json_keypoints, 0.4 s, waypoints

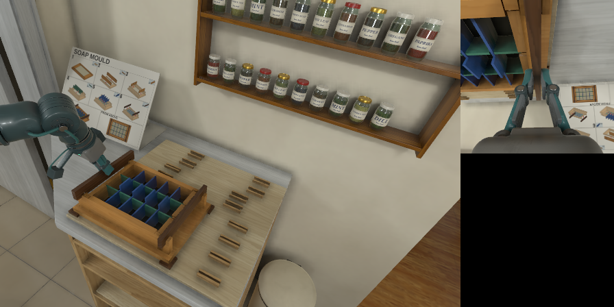R 538 -251 113, 37 0 -93, 0 100 1, 11. Camera 142 -755 639, 76 26 -60, 42 -90 13
{"arm": {"points": [493.6, -251.1, 224.5, 538.4, -266.1, 113.1, 538.5, -235.0, 113.3]}}

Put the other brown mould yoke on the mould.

{"arm": {"points": [493.3, -250.0, 212.5, 538.5, -260.8, 101.4, 538.7, -240.5, 101.4]}}
